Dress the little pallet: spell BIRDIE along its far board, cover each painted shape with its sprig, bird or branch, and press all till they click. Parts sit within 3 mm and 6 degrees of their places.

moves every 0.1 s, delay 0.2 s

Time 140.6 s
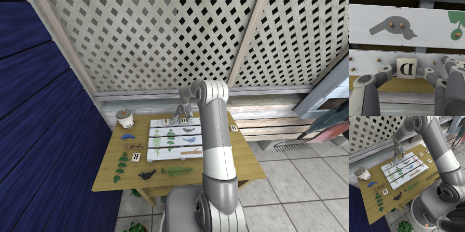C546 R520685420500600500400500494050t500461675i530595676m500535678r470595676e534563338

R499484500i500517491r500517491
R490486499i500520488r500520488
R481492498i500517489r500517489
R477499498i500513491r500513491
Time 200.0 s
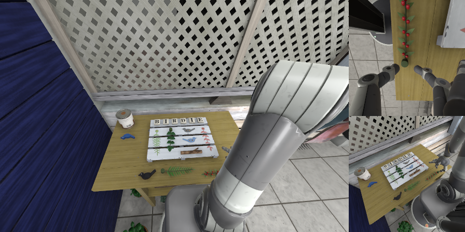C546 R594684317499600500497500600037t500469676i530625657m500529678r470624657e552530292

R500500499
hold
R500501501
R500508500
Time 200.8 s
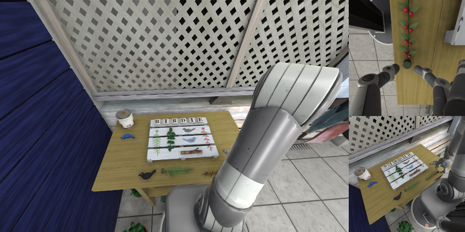C546 R595692316500600500498500600037t500469676i530625657m500529678r470624657e557533298

R500508499t500504499i500498502m500494499r500498502
R499504500t500503500i500499500m500497500r500501500
Rt500505500m500495500
hold
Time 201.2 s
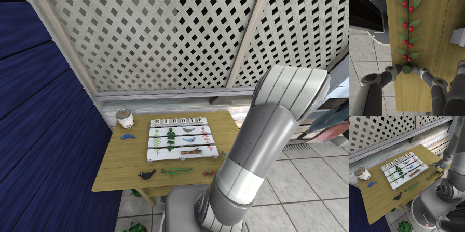C546 R595696316500600500499500600025t500474676i530624657m500523678r470624658e560535302

Rt500501500i500503497m500499500
Rt500502499i500504497m500495498r500499500
Rt500504498i500500499m500492497r500496504
R500499500i500496503r500493506
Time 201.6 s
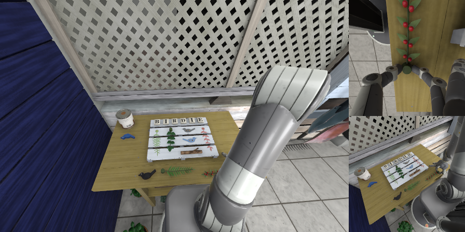C546 R595696316500600500498500600022t500476676i530620661m500522679r470623658e560535301

R500497500t500506498i500492506m500492497r500493505
R500492500i500492506r500493505
R500486500i500492506r500495504
R500478499i500492505r500493505
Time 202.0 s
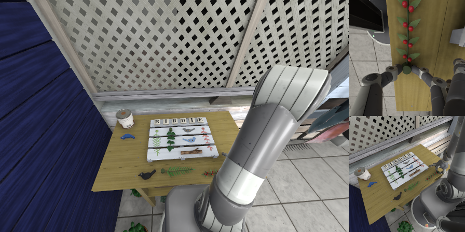C546 R595694316500600500498500600020t500477676i530614665m500520678r470614666e558534300

R500472500i500492505
R500473500r500498501
R500478500i500494503r500499500
R501488500r500499501
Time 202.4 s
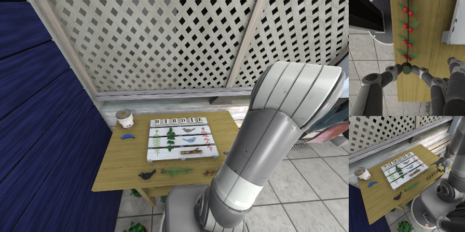C546 R595683316500600501498499600020t500477676i530605671m500520678r470608670e551529291

Ri500496502r500496502
hold
Rr500500499
R499499501r500498501
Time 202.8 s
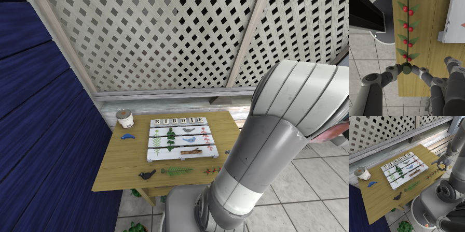C546 R595680316500600500498500600020t500477676i530601673m500520678r470605672e549528288

R496492509500495500500r500496502
R492486519500489500500
R486487534500481500500
R480492547499474500500
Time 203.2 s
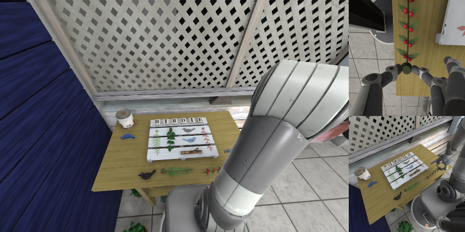C546 R593677320500600500490500600020t500477676i530600674m500520678r470602673e547527286

R477497555499470500500
R476500557500469500500
R475500557501468501500
R475500558501468501500
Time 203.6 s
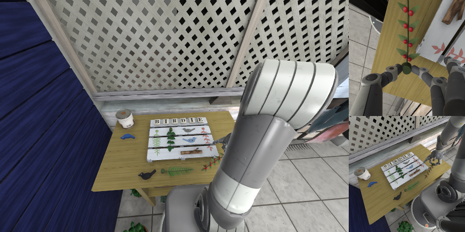C546 R584674343501600499448501586020t500477676i530600674m500520678r470601673e545529294

R476500558501468501500
R476501558501468501500
R476500557501468500500e496516529
R476500557501468500500e496518530
